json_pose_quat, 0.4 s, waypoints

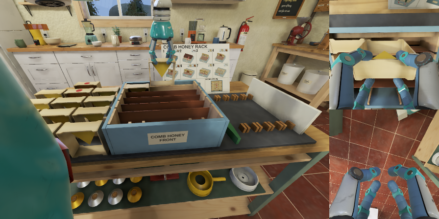R 316 -424 213, 2 -2 -100, 92 38 1, 22, tips 0 -18 123, 18 0 123, 0 18 123, -18 0 123. L 495 447 245, 7 9 -99, 99 9 8, 56, tips 0 35 123, 34 0 123, 0 -34 123, -33 0 123. Base. Head 46 34. Camera 138 63 358, 58 59 -56, 72 -70 0
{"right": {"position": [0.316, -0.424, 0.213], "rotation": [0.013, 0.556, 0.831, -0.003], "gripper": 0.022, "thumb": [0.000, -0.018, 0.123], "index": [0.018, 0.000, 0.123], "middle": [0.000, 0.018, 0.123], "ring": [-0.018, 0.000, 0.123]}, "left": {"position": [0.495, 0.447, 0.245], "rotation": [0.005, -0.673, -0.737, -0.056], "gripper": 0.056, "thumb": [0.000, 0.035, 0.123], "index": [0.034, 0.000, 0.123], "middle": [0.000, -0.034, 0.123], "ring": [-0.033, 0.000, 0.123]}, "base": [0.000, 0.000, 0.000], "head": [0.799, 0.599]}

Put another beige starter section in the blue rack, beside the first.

{"right": {"index": [0.019, 0.000, 0.123], "ring": [-0.018, 0.000, 0.124]}, "left": {"position": [0.494, 0.452, 0.223], "gripper": 0.041, "thumb": [0.000, 0.033, 0.124], "index": [0.031, -0.001, 0.122], "middle": [0.000, -0.031, 0.122], "ring": [-0.030, -0.001, 0.122]}, "head": [0.797, 0.599]}
